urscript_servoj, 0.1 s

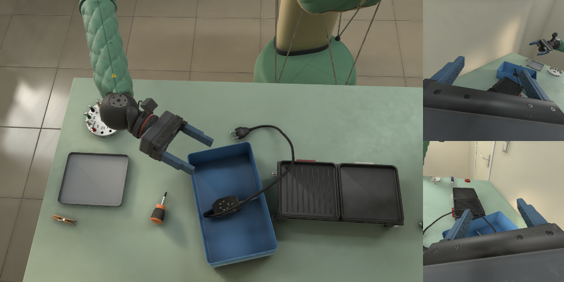R joints -42 94 46 96 -11 46 -103, 762 -577 276, 58 80 -14, 77 -48 42, 90. L joints 62 26 -36 110 -112 48 -3, 819 -45 362, 49 -87 -7, -87 -48 -13, 110. Torso joints 496. Camera 1086 -546 1063, -41 0 -91, 13 99 -5
servoj([-0.7304, 1.6456, 0.8034, 1.6729, -0.1961, 0.8081, -1.7952]) # right
rq_move(47) # right
servoj([1.0843, 0.4451, -0.6333, 1.9146, -1.9561, 0.8450, -0.0571]) # left
rq_move(0) # left
set_torso([0.496])

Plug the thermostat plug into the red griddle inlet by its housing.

servoj([-0.7236, 1.7185, 0.7697, 1.6080, -0.2719, 0.9352, -1.7387]) # right
